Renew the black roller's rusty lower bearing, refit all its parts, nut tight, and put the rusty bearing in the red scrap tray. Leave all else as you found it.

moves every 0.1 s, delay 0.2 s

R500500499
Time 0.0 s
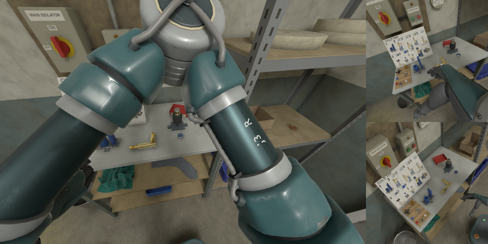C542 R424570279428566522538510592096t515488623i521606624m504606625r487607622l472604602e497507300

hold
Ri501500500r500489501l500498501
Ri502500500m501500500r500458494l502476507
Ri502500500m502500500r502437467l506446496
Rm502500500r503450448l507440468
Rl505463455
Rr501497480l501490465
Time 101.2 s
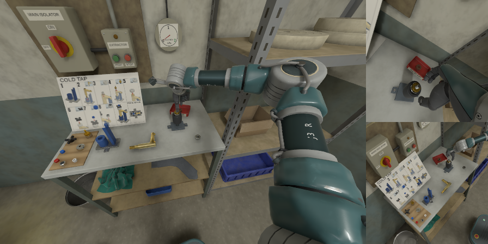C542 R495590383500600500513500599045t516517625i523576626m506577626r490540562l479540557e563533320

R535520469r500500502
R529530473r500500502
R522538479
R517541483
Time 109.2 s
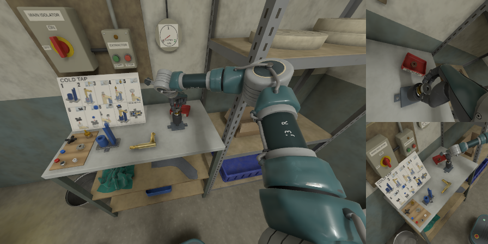C542 R490597387500600500546500589027t514525625i524565625m506568625r490543556l478541551e550534324

R501499504t500496499i500506500m500506500r500499501l500499501
R496499512500498500500t500496499i500507500m500506500r500497503l501498503
R492499521500496500500t500498499m500503500r500498506l500498505
R498499525500494500500
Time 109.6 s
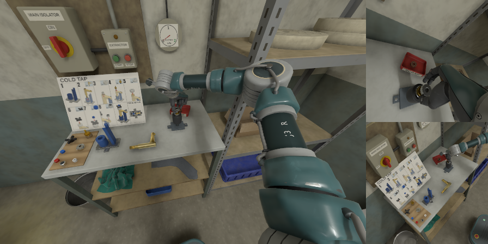C542 R491598389500600500546500589038t514518625i524570625m506573625r490542557l478541551e550535324

R510499523501494500500t501507499r500500503l500500502
R522499510501495500500t499508499r500500502l501500502
R526499494501495500500t497508499r500500502
R517500480500494500500t492504500r500500502
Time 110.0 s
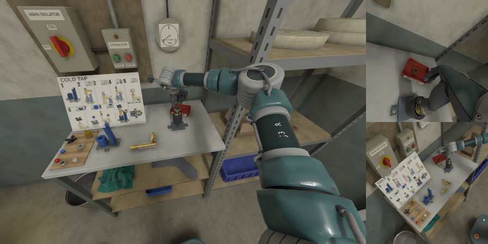C542 R492598398500600500539500592044t520516624i524574625m506575625r490540562l478539556e548537325

R503501471500493500500t490496501r500500502l500500502
R485501475500493500500t493491501r500500502
R475500486500493499500t497490501r500500502l500500502
R473500501500494500500t500493501
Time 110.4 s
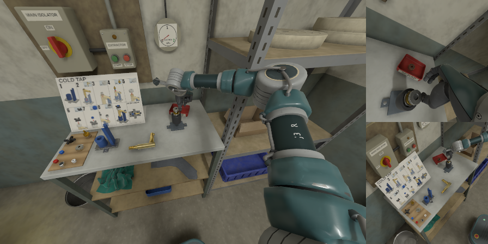C542 R496598391499600500532500595034t513525623i524574625m506575625r490540565l478539558e557536322

R477500513500494500500t506495501
R489500522500495500500t510502501
R504500525500495500500t510509501
R519499515500494501500t505513500e513501498
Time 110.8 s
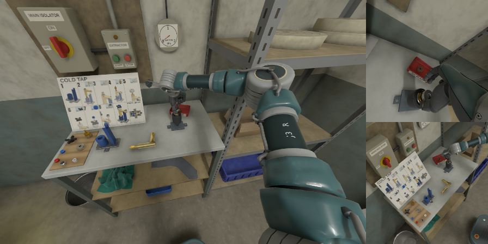C542 R488598393500600500523500597051t509508624i524574625m506575625r490540566l478539560e552537324

R527499500501494501500t501512500
R522499484501494500500t495508499
R510500473500494499500t491500500
R491501473500494500500t491491501
